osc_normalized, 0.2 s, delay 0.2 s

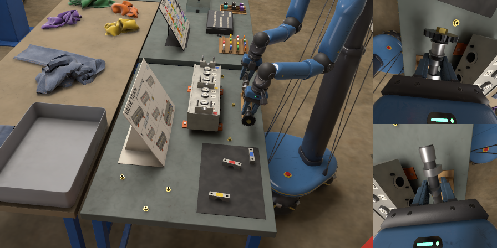R 422 38 98, 21 -5 -98, -96 20 -21, 31. L 483 330 97, 20 -4 -98, 96 -20 21, 31. Base. Camera 952 1562 1057, -12 -77 -63, -99 12 4

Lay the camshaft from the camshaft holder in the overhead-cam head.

[0.178, -0.009, 0.152, 0.022, 0.059, 0.000, 0.52, 0.181, -0.010, 0.151, 0.021, 0.068, -0.002, 0.52, 0.000, 0.000, 0.000]
